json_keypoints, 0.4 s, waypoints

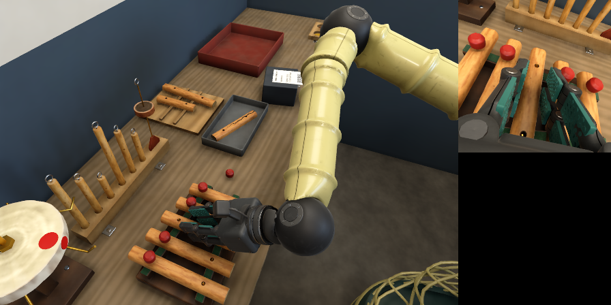R 789 18 79, 81 -16 -56, -20 -98 -1, 27. Base. Camera 667 278 592, 14 -66 -73, -98 -21 0
{"arm": {"points": [691.4, 37.0, 147.0, 793.2, 41.1, 79.5, 784.1, -4.7, 79.1]}, "base": [0.0, 0.0, 0.000]}

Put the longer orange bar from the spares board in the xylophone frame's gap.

{"arm": {"points": [691.6, 36.8, 142.0, 794.8, 47.9, 74.6, 782.9, -11.8, 74.1]}}
